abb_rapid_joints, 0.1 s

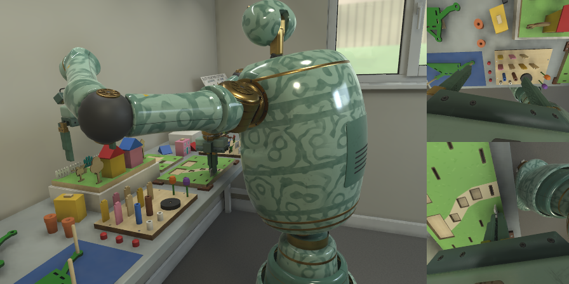R joints 107 10 -109 116 111 -85 25, 364 -1 26, 1 0 -100, -97 -26 -1, 3. L joints 131 84 -100 113 149 -134 79, 404 439 207, 0 0 -100, 0 -100 0, 110. Torso joints 244. Base. Camera -338 862 420, 61 -75 -25, -79 -62 -5
T_ROB_R: MoveAbsJ [107.3,10.5,-109.1,115.9,111.0,-85.0,24.9], vmax, fine, tool0;
T_ROB_R: g_MoveTo 2.6;
T_ROB_L: MoveAbsJ [130.7,84.4,-100.1,112.7,149.5,-134.1,79.1], vmax, fine, tool0;
T_ROB_L: g_MoveTo 110.0;
Set_torso [244.0];
Set_base [0.0,0.0,0.0];

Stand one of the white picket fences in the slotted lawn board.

T_ROB_R: MoveAbsJ [107.2,10.5,-109.1,115.8,111.0,-85.0,24.7], vmax, fine, tool0;
T_ROB_R: g_MoveTo 21.6;
